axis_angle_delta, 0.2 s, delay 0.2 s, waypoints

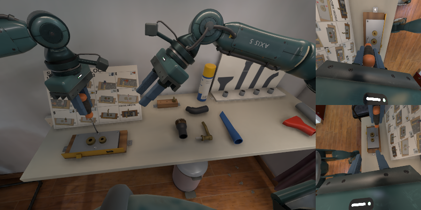R 399 -53 223, 0 69 -72, 100 0 0, 43. L 455 117 168, 0 1 -100, -94 33 0, 25. Base. Head -14 41. Camera 111 -21 441, 73 -19 -66, -25 -97 0

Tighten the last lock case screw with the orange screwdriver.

right position: 0.0 0.0 0.0; rotation: -0.54 0.22 -0.81 0.2
left position: 0.0 -0.2 0.1; rotation: 0.00 0.00 1.00 54.5; gripper: 0.0
base: 0.0 0.0 0.0
head: 0.5 0.0
